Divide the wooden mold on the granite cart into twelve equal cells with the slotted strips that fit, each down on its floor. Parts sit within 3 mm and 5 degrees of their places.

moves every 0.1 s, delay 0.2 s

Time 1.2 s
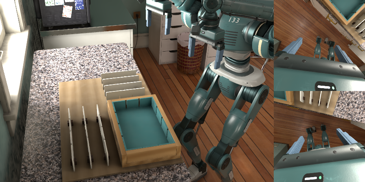C533 R524625573500600500438500578110e512583646 L562627502499600500438499578110e636584496

hold
B501501498
B502504493
B505509487
B508513480
B510517473
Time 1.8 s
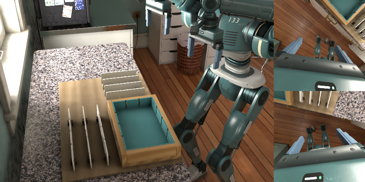C533 R523625573500600500439500579110e513583646 L561626502499600500439500579110e635584495

B512521467
B514524462
B517527457
B519530453
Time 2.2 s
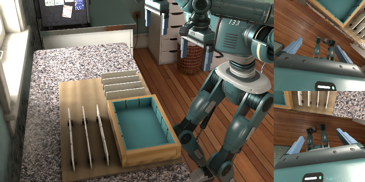C533 R521625573500600500446500584110e517583646 L553626498500600500446500584110e627584486

B520532449
B521534445
B522535443
B522535442
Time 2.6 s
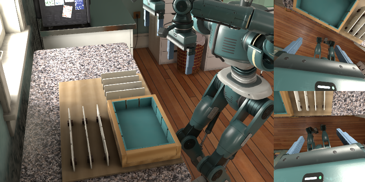C533 R518625572500600500460500591110e524583646 L538627494500600500459499591110e610584472

B523535442
B523536442
B522536443
B521534446
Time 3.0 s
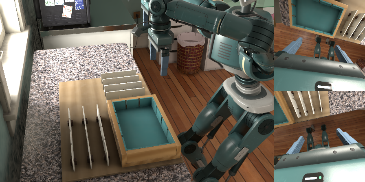C533 R514625573500600500477500597110e533583644 L519626492500600500476500597110e587584457

B520532448
B519530451
B517528455
B515525460
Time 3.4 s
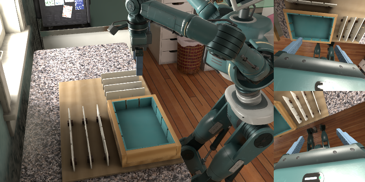C533 R510625573500600500493500600110e542583640 L502627493500600501493499600110e563584447

B513522465
B511519470
B509515477
B506510483
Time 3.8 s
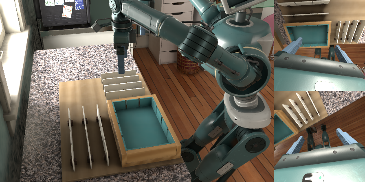C533 R508625574500600500505500600110e547583637 L490627495500600501505499600110e544584443

B504506490
hold
hold
hold
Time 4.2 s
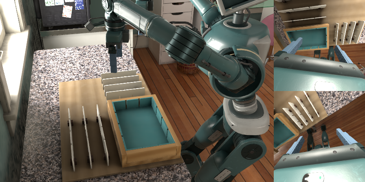C533 R507625575500600500510500600110e550583635 L486627497500600501509499600110e535584441

hold
hold
L500501499500499500460
L498504497500494500460
L496507494500488500460
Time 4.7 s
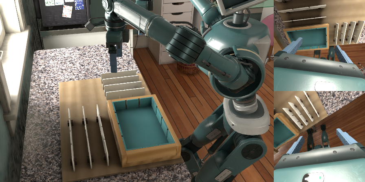C533 R507625575500600500510500600110e549583635 L486627497500600501509499600110e535584441

L495512490500480500460
L493516487500474500460
L492518485500471500460e503503493
L492519485500469500460e503502494
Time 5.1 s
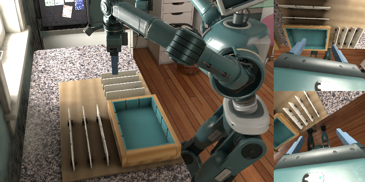C533 R507625575500600500510500600110e549583635 L484630494500600501490499600083e535585440

L492519485500469501464e503502494
L492519485500469501500
L492519485500469500500e499510492
L492519485500469500500e496514492
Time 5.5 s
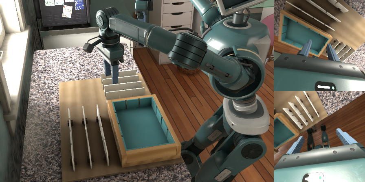C533 R507625575500600500510500600110e549583635 L481638487500600500447499585047e537587437

L491519484500469500500e497512492
L492518485500469500500e497514492
L493518487500470500500e497512494
L493518488499469500500e499509495
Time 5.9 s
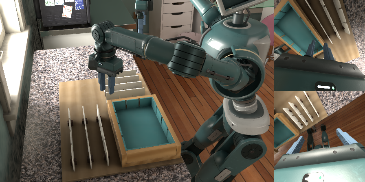C533 R507625575500600500510500600110e549583635 L477647480500600500414499550029e536591433

L494516489499469500500e498512494
L496515490500471500500
L497512493500476500500
L497510495500481500500
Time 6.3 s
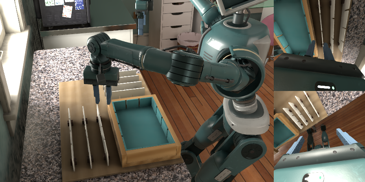C533 R507625575500600500510500600110e549583635 L474654475500600500400500505029e535597431

L496516494500490500500
L495523491500497500500
L496525492
L498520496e498516494
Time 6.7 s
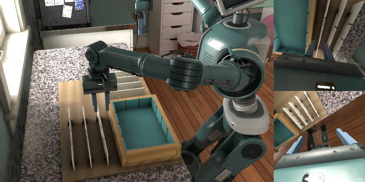C533 R507625575500600500510500600110e549583635 L473660472500600500403500477029e534599430

L500511499
hold
L500500500
hold
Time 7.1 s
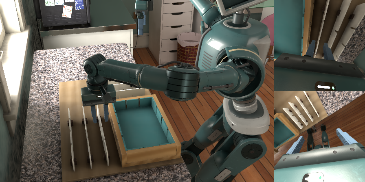C533 R507625575500600500510500600110e549583635 L472669470501600500403501477029e533605428

L500501500
L500508500
L501516501
L502522501
L502525500500500500488
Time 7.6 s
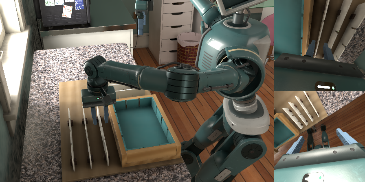C533 R507625575500600500510500600110e549583635 L472671470500600500403500477029e533606428

L501522499
L500517500
L500508500
L500502500
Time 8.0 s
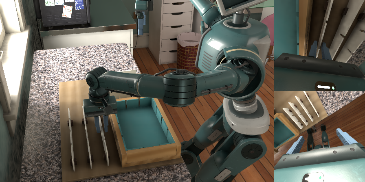C533 R507625575500600500510500600110e549583635 L472681470500600500403500477017e532609427

hold
L500500500500500501484
hold
hold
hold
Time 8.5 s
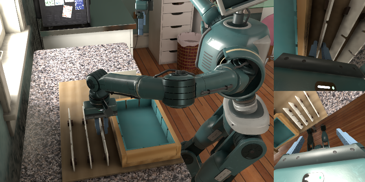C533 R507625575500600500510500600110e549583635 L472682470500600500403500477012e532610427

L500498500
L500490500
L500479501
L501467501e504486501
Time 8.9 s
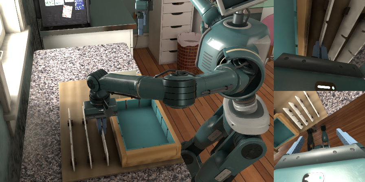C533 R507625575500600500510500600110e549583635 L472682470499600500403499477004e532610427

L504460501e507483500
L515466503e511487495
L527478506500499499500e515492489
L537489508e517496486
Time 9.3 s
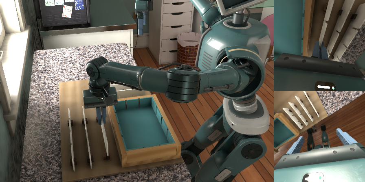C533 R507625575500600500510500600110e549583635 L473669470499600500403499477004e534605427

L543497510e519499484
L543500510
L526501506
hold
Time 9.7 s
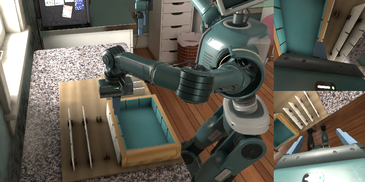C533 R507625575500600500510500600110e549583635 L488663474499600500403499476000e542603421

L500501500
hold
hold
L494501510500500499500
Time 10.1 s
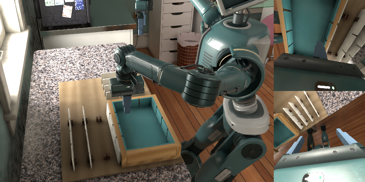C533 R507626575500600500510500600110e549583635 L495663475500600500403500476000e544603419

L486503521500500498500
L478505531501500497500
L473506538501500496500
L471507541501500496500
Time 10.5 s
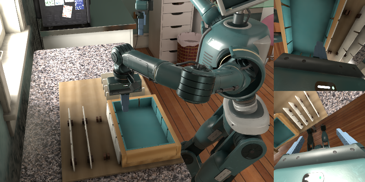C533 R507625574500600500510500600110e549583635 L492664480501600500403501476000e540602423

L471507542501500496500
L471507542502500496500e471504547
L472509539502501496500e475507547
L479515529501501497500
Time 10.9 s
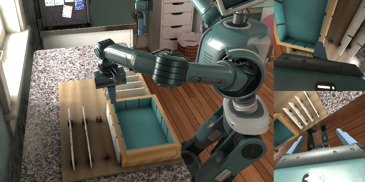C533 R507625575500600500510500600110e549583635 L479666497508600501403509476000e524602441

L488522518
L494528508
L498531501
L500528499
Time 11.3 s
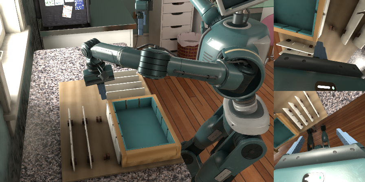C533 R507625575500600500510500600110e549583635 L470673510514599503404514477000e515606457

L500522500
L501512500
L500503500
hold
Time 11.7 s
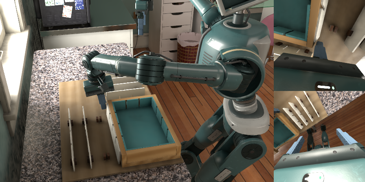C533 R507625574500600500510500600110e549583635 L470685511513599503404514477000e514612458

hold
L503500496
L505500492
L504499489
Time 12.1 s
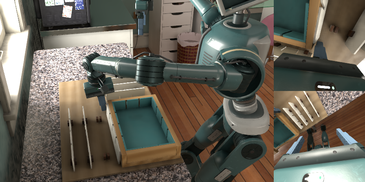C533 R507625575500600500510500600110e549583635 L470686511513599503404514477000e514613458

L503500488
L503500488
L503500487
L503500487
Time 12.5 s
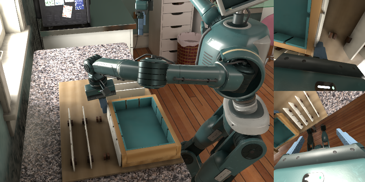C533 R507625575500600500510500600110e549583635 L472686506513599503404513477000e515612453

L503500487
L503500487
L503500487
L503500488
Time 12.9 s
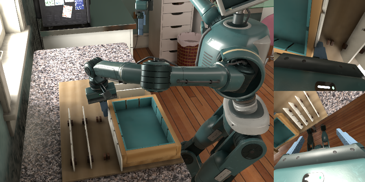C533 R507625575500600500510500600110e549583635 L473686500513599503404513477000e517612448

L502498489
L500490495e503492498
L498480501
L498469503
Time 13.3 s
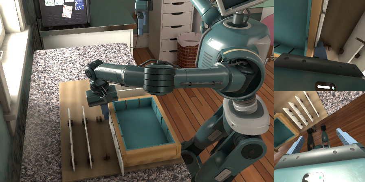C533 R507625574500600500510500600110e549583635 L474685495513599503404513477000e519612444

L500464499500500500528
L503471487
L506482473500500501500
L510492461499500502500
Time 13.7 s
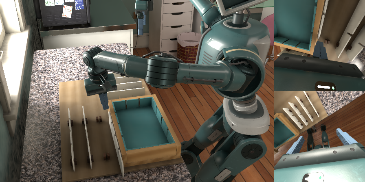C533 R507625575500600500510500600110e549583635 L474672495513599503404513477004e521606444

L512498453499500503500
L513501451499500503500e529503464
L513502450499500503500e531506465
L513501451499500503500e531508468
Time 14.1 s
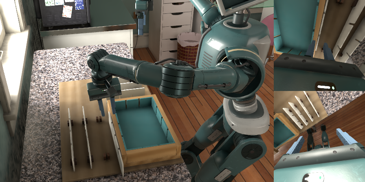C533 R507626575500600500510500600110e549583635 L479669477509600502403509477028e530605431

L513501450499500503500
L512501450499500503500
L512502451499500502500e532522475
L512503452499500502500
